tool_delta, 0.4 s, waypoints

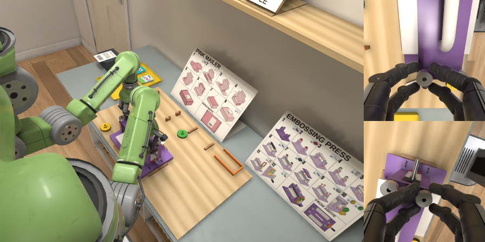R -70 743 519, 0 100 0, -54 -1 -84, 13, tips 19 -14 146, 18 15 146, -18 14 147, -18 -14 146. L -146 742 701, 0 100 0, -79 0 -61, 13, tips 18 15 147, 18 -14 147, -18 -14 147, -18 14 146. Base. Camera 895, 7 74 67, 100 -9 0

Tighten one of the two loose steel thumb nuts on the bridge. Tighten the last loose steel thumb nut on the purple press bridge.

R500500499500501403499t500500500i500500500m500499500r500500500 L500500499500500398500t501499500i500500500m500500500r500500500 B500500500
